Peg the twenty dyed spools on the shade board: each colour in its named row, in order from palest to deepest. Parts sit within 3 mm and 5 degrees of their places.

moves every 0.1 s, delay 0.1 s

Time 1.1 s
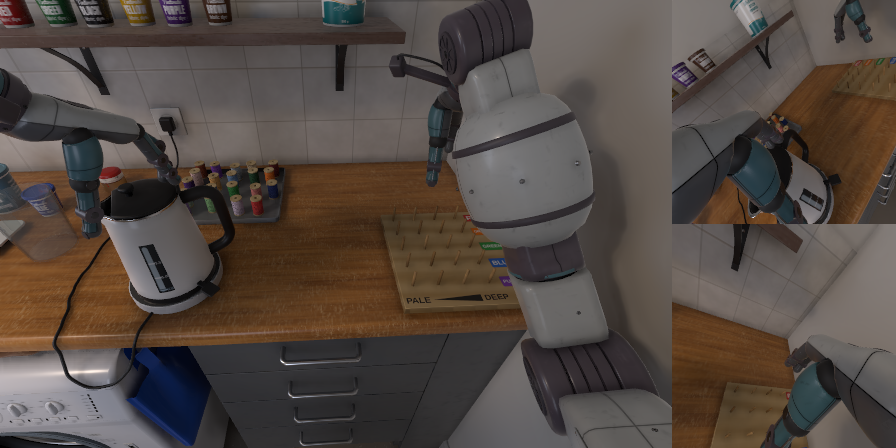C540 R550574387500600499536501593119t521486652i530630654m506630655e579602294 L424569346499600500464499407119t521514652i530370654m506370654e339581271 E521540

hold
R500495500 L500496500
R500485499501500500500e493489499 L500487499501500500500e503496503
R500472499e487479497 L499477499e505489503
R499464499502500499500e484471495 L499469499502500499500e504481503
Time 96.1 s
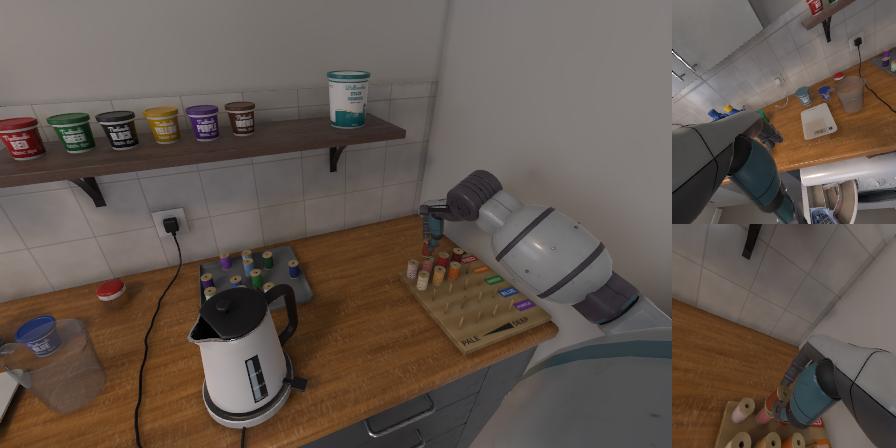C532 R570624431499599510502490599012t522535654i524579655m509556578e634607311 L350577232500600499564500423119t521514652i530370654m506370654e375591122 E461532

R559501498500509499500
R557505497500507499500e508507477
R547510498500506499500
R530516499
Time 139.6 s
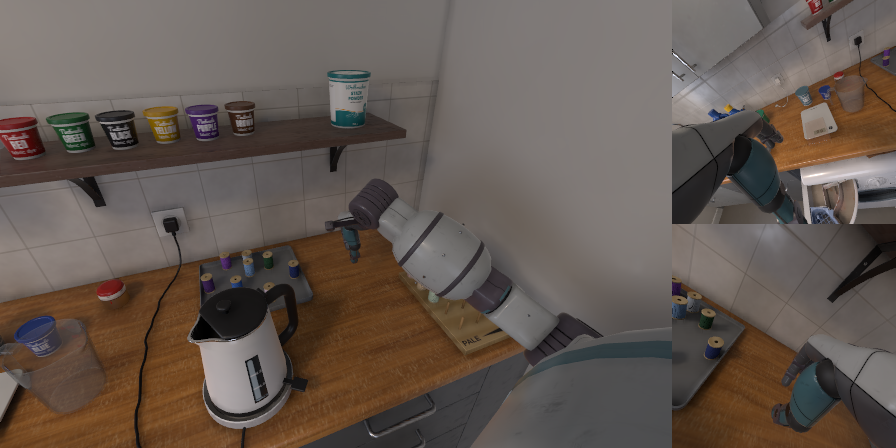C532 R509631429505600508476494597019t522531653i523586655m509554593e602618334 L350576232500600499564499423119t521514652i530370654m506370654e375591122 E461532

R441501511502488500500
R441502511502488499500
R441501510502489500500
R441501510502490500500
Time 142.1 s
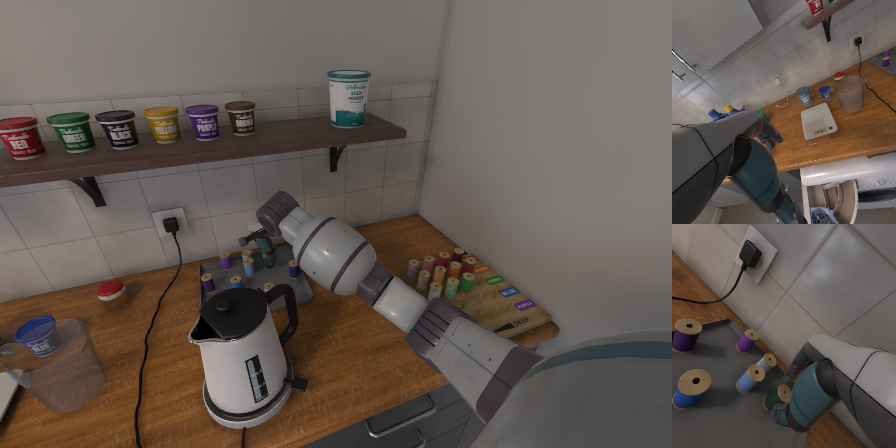C532 R449644441504599514445490583019t522531653i523586655m509554593e552622348 L350576232500600499564499423119t521514652i530370654m506370654e375591122 E461532

Rt500504500i500498500
Rt499505500i500496500
Rt499505500
Rt499505500i500496500
Rt500502500i500499500
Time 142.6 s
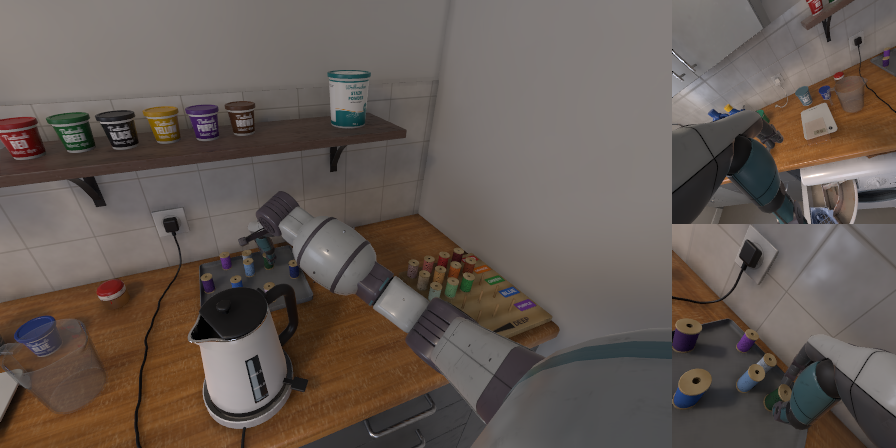C532 R449644441504599514445490583013t521535654i523583655m509554593e552622348 L350576232500600499564499423119t521514652i530370654m506370654e375591122 E461532

R500497500t501505499i501495499m500500498
R501481500t501509497i501491497m500499496e501491506
R504464500500501500500t501510497i501490497e502486510
R518458498500502500500t501511497i501489498m500500496
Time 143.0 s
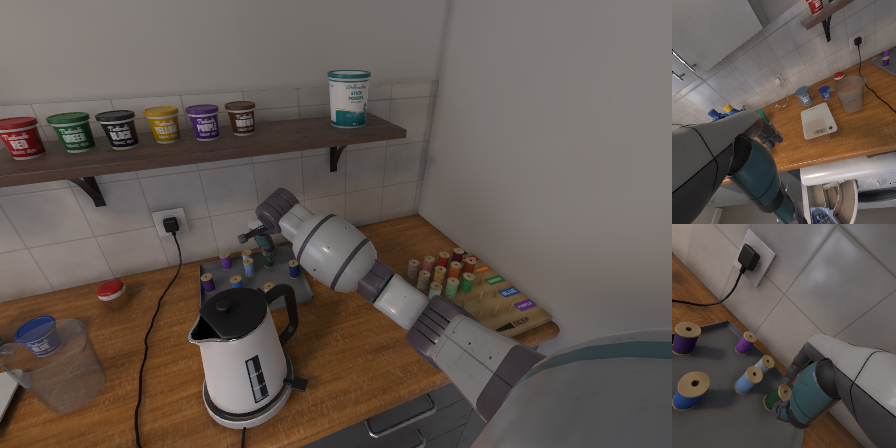C532 R449640441504599515445490583011t521536653i523582654m509554590e552622349 L350576232500600499564499423119t521514652i530370654m506370654e375591122 E461532

R534469493499503500500m500500496
R549481492499505500500m500500496
R556490492500506500500m500500496
R560498491499507499500
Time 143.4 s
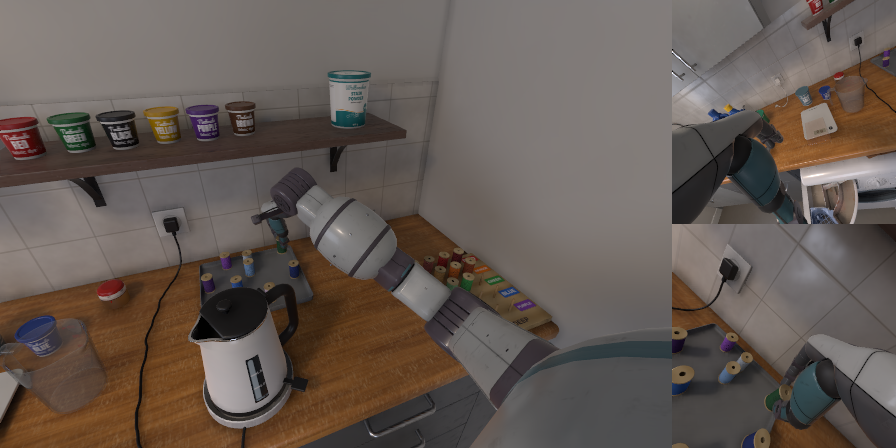C532 R463628439505599514450490586010t521537653i523581655m509554585e561618351 L350576232500600499564499423119t521514652i530370654m506370654e375591122 E461532

R560498491499508499500m500500496
R560498491499509500500
R560499491500510500500
R560499491499511499500m500501498
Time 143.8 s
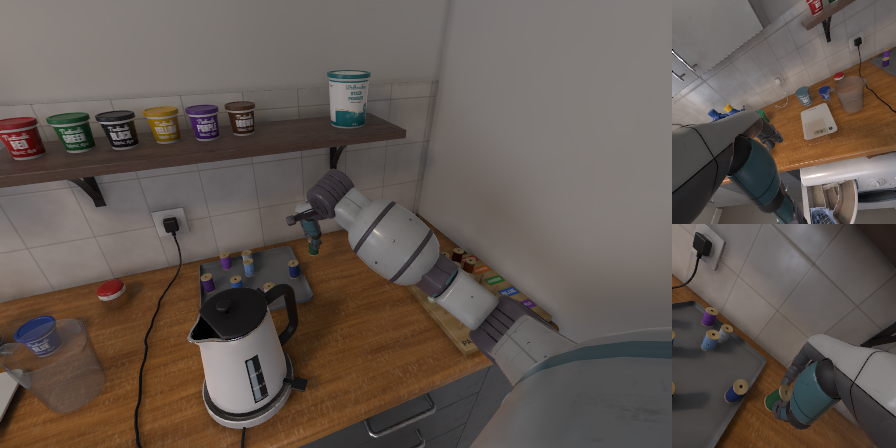C532 R487627435506599514460490591010t521537653i523581655m509554581e581618345 L350576232500600499564500423119t521514652i530370654m506370654e375591122 E461532

R560499490499511499500
R560499491499511499500e546489482
R560499491499511499500m500501499
R560498491499512499500
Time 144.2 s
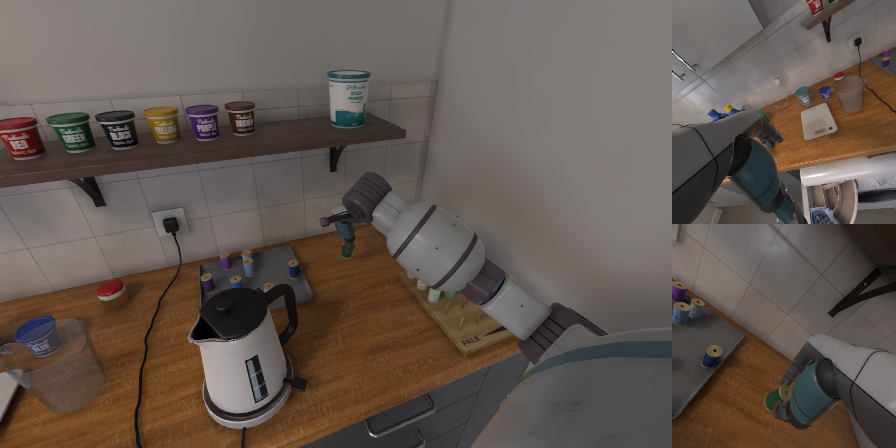C532 R511626432508599513474490596011t521537653i523581655m509555579e600615338 L350576232500600499564500423119t521514652i530370654m506370654e375591122 E461532

R560498490499512499500
R561499491500512499500
R560499491500511499500
R560499491499511499500
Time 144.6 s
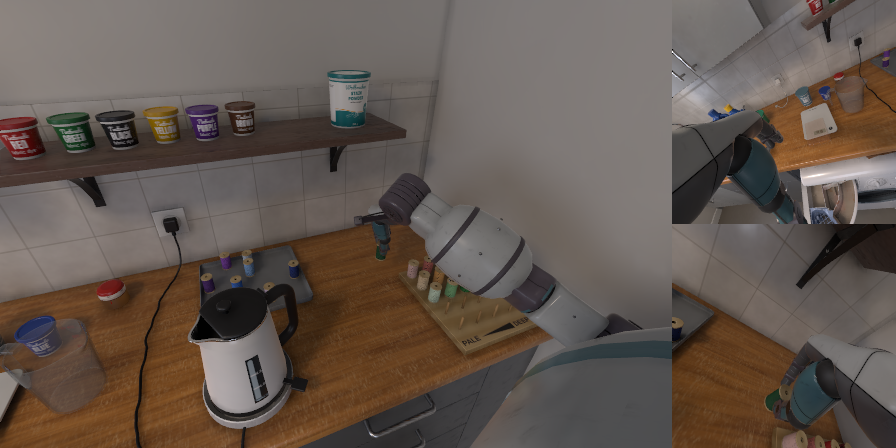C532 R536625428510599511489490599011t521537653i523581655m509555579e616612328 L350576232500600499564500423119t521514652i530370654m506370654e375591122 E461532

R560498491499512499500
R561498491500512499500
R560499491500511499500
R561499491499510499500
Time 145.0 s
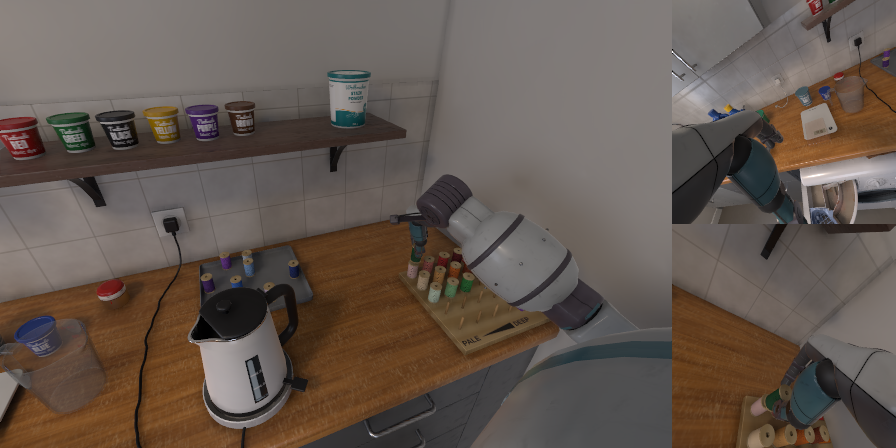C532 R559624424511599509504490599011t521537653i523581655m509555579e626613316 L350576232500600499564500423119t521514652i530370654m506370654e375591122 E461532

R561499491499510499500
R561499491500509499500
R560499491500508499500e512505471
R559501492500507498500
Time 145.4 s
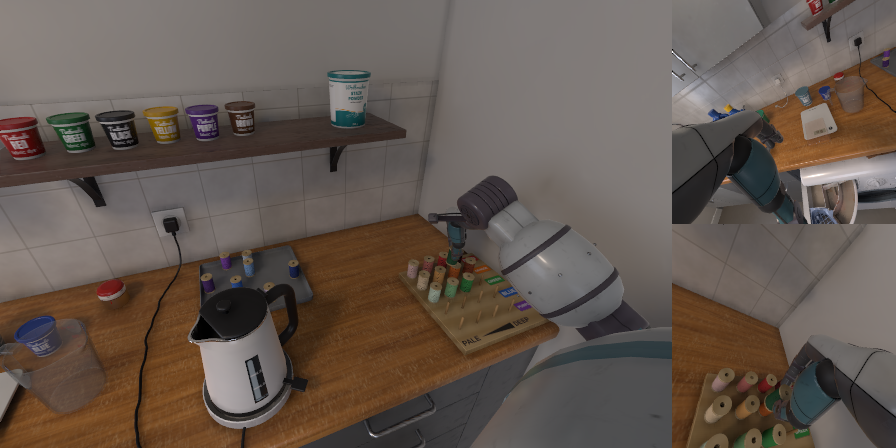C532 R586624420512599507518490598011t521537653i523581655m509555579e632618300 L350576232500600499564500423119t521514652i530370654m506370654e375591122 E461532

R554505492500507498500
R539512494
R522516497499502499500
R508513499
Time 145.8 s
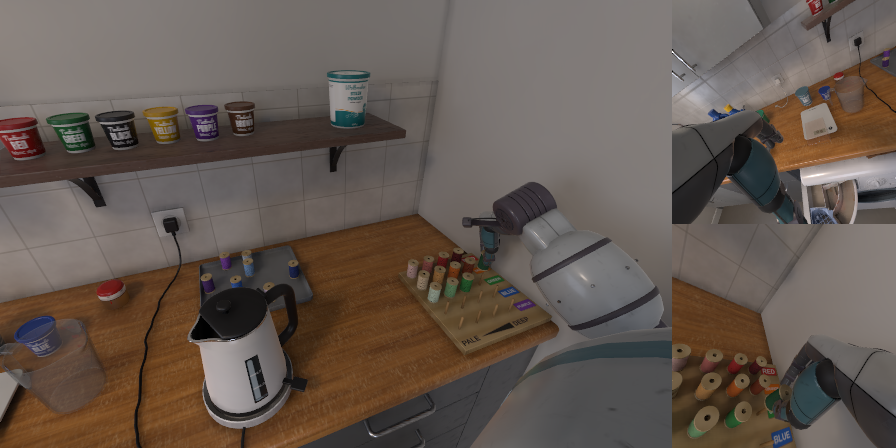C532 R602626418513599507524490597011t521537653i523581655m509555579e634620293 L350576232500600499564500423119t521514652i530370654m506370654e375591122 E461532

R502506500500501499500
hold
hold
hold
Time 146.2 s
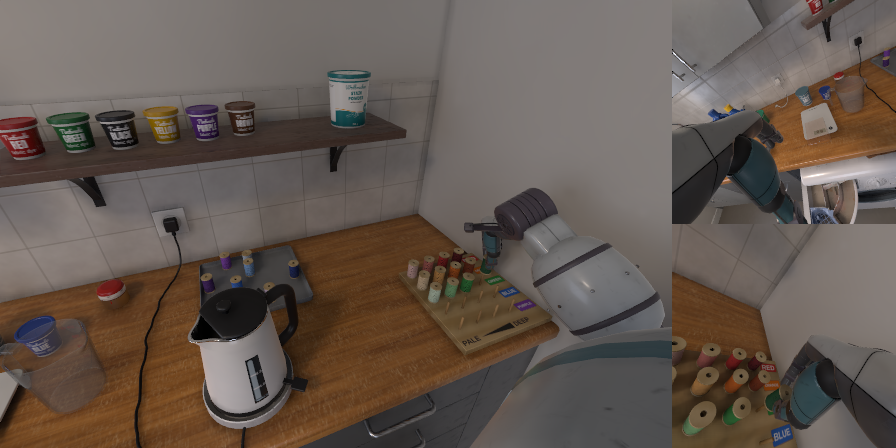C532 R603629417514599506525490596011t521537653i523581655m509555579e634621291 L350576232500600499564499423119t521514652i530370654m506370654e375591122 E461532

R498501499
R497501499
R497502499
R499502500
R500505500
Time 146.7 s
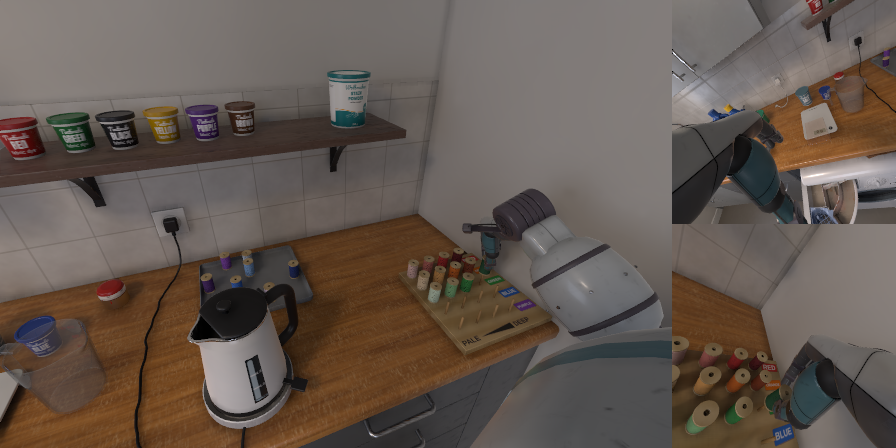C532 R602629417514599506524490596011t521537653i523581655m509555579e634621291 L350576232500600499564499423119t521514652i530370654m506370654e375591122 E461532

R500507500
hold
R500502500
hold
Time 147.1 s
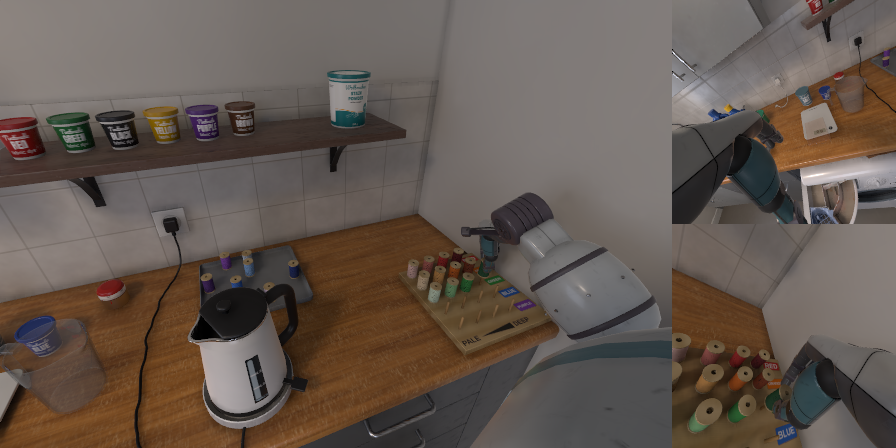C532 R602631417514599506525490596011t521537653i523581655m509555579e633622290 L350576232500600499564499423119t521514652i530370654m506370654e375591122 E461532

hold
R500511500t501505499i501495499
R500521500t500501500i500499500
R500525500t500499500i500501500e499506490
R500520500
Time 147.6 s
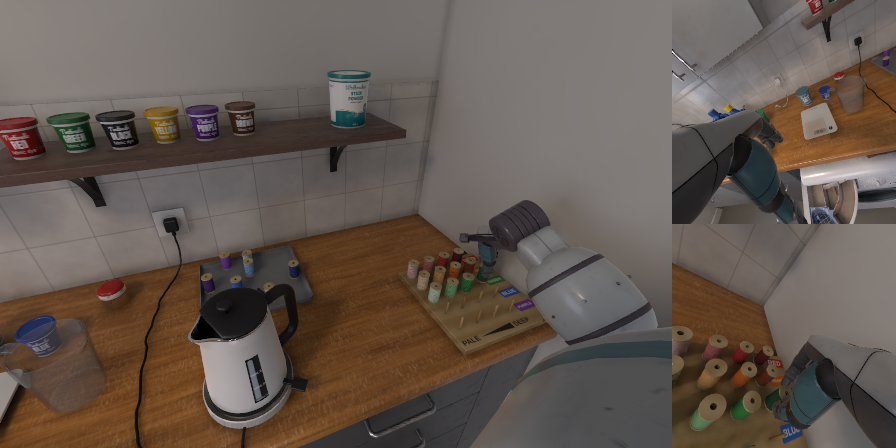C532 R602638417514599506525491596013t522536653i523582655m509555579e633623288 L350576232500600499564499423119t521514652i530370654m506370654e375591122 E461532

R500511500t500499500i500501500
Rt500499500i500501500
R500500500t500497500i500503500
hold
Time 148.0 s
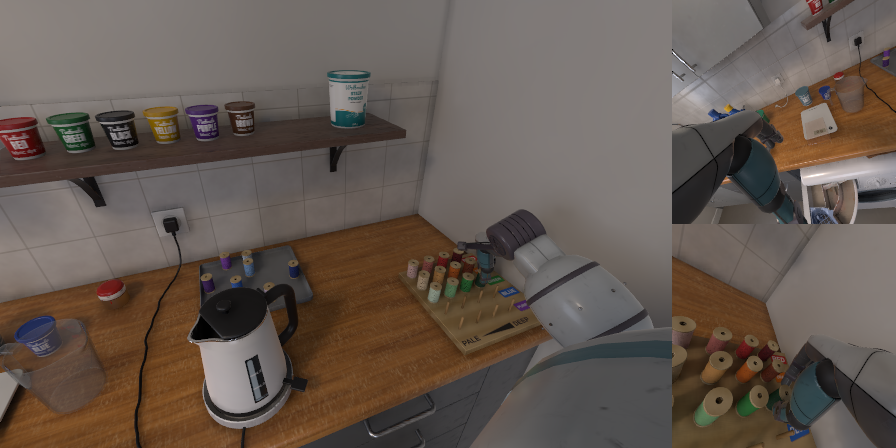C532 R602641417514599506525490596015t521534653i523584655m509555579e632624287 L350576232500600499564499423119t521514652i530370654m506370654e375591122 E461532

Rt500497500m500499503
R499492500m500500507
R498477500m500500507
R488468502500498500500t500499500m500500508
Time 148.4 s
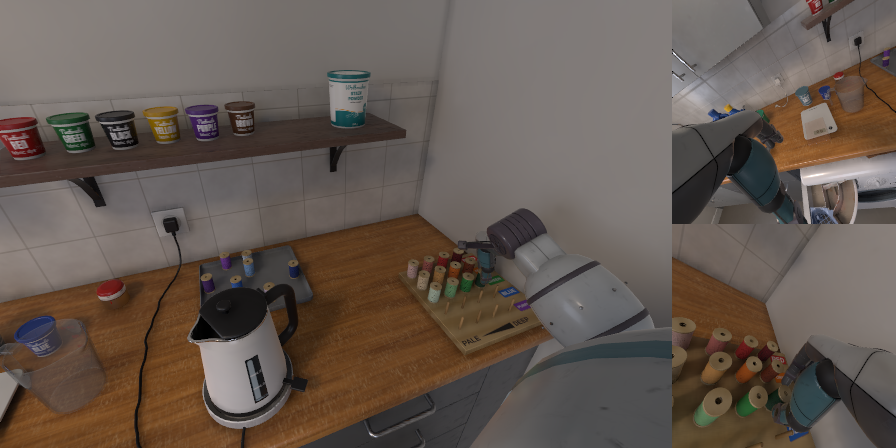C532 R602639417514599506525490596018t521532653i523586655m509555583e632624287 L350576232500600499564499423119t521514652i530370654m506370654e375591122 E461532

R472473504500496500500m500499506
R456485506499494501500m500499505e497490526
R446494509499492501500m500500503e495491527
R442499510499490501500m500500503e493492528
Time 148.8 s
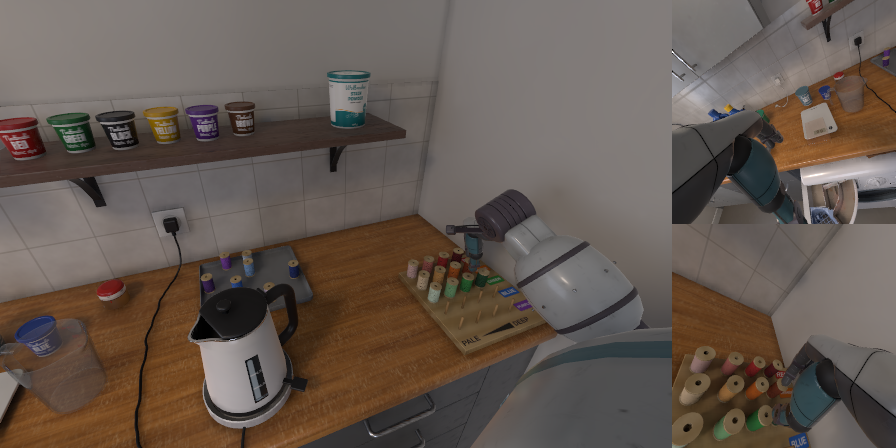C532 R587630419513599507517491598018t521531653i523586655m509554591e632619298 L350576232500600499564499423119t521514652i530370654m506370654e375591122 E461532

R441501509500488501500e491494527
R441502508500487502500e490494526
R441501508500486502500
R441500509499485502500
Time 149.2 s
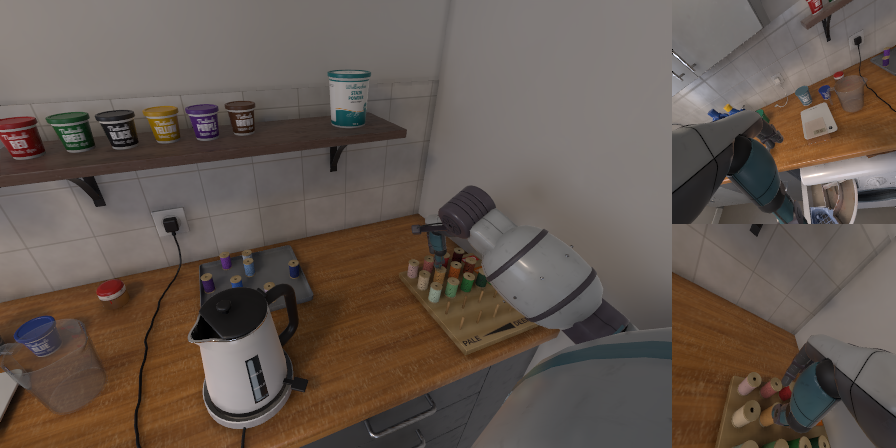C532 R563630423511599509500491600018t521531653i523586655m509554593e628616309 L350576232500600499564499423119t521514652i530370654m506370654e375591122 E461532

R441502509499485502500
R441501510499484503500
R441501509499483503500
R441501509500483503500
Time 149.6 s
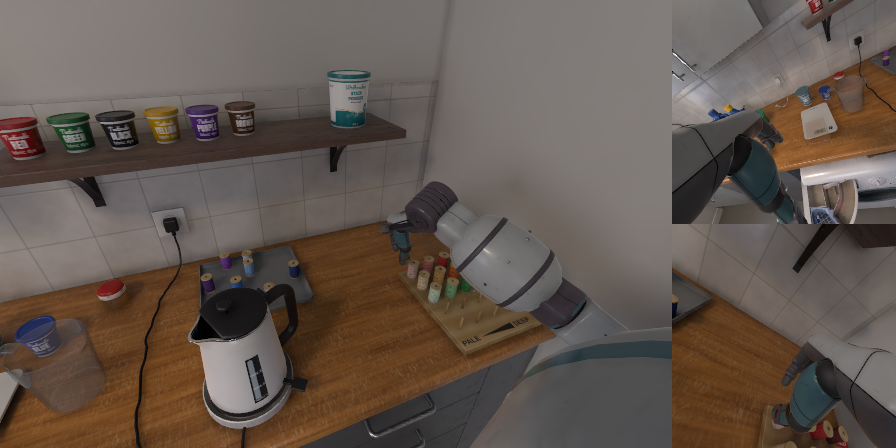C532 R542631426508599508482493598018t521531653i523586655m509554593e623614318 L350576232500600499564499423119t521514652i530370654m506370654e375591122 E461532

R441501509500483503500
R440502509499483504500
R440501510499482503500
R440501510500482503500
